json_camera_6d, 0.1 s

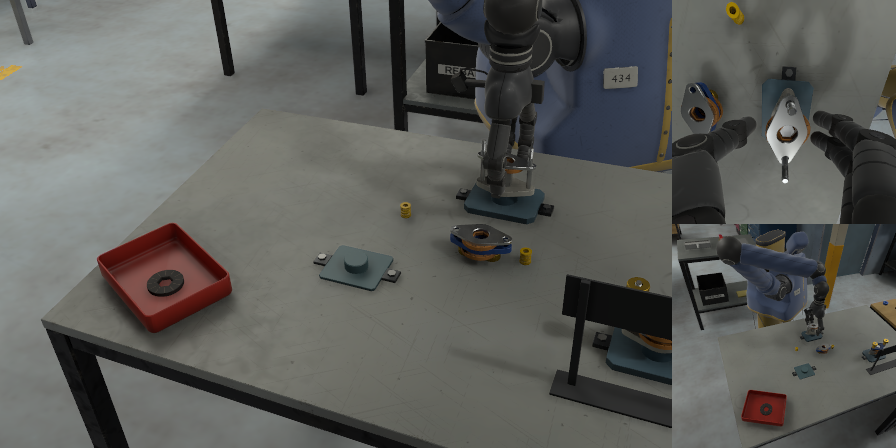R 266 -89 1259, 9 80 60, 42 -57 71, 74, tips 0 -49 177, 15 47 178, -15 48 178. Base. Camera 773, -8 -80 -59
{"arm": {"position": [0.266, -0.089, 1.259], "rotation": [-0.905, -0.184, 0.383, 0.415, -0.575, 0.705], "gripper": 0.074, "thumb": [0.000, -0.049, 0.177], "index": [0.015, 0.047, 0.178], "middle": [-0.015, 0.048, 0.178]}, "base": [0.000, 0.000, 0.000]}

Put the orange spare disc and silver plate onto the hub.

{"arm": {"position": [0.265, -0.098, 1.252], "rotation": [-0.905, -0.183, 0.384, 0.415, -0.575, 0.705], "gripper": 0.075, "thumb": [0.000, -0.049, 0.177], "index": [0.015, 0.048, 0.178], "middle": [-0.015, 0.048, 0.178]}, "base": [0.000, 0.000, 0.000]}
